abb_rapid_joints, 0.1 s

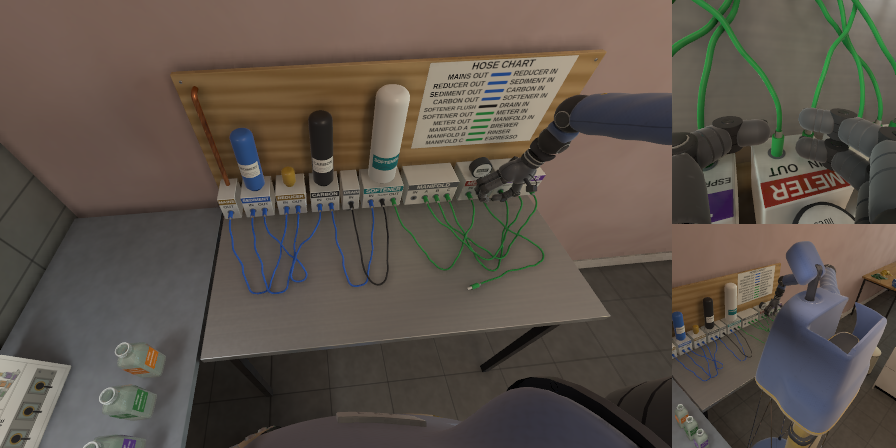R joints 92 65 -123 75 -50 24 18, 766 -648 118, 10 31 -95, 3 95 31, 24, tips 0 -24 159, 15 23 160, -15 23 160. Torso joints 925. Base. Head -9 51. Camera 132 -23 885, 62 -9 -78, -16 -99 -1
MoveAbsJ [92.1,64.6,-122.6,75.4,-49.7,23.7,18.2], vmax, fine, tool0;
g_MoveTo 24.3;
Set_thumb [0.0,-24.2,158.7];
Set_index [15.2,22.5,160.2];
Set_middle [-15.2,22.5,160.4];
Set_torso [925.4];
Set_base [0.0,0.0,0.0];
Set_head [-9.0,51.0];

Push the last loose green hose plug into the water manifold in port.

MoveAbsJ [93.5,65.7,-123.2,79.7,-54.2,21.3,5.2], vmax, fine, tool0;
g_MoveTo 24.5;
Set_thumb [0.0,-24.3,159.1];
Set_index [15.2,22.6,160.1];
Set_middle [-15.2,22.8,160.3];
Set_torso [934.5];
Set_base [-0.1,0.0,0.0];
Set_head [-8.9,51.1];
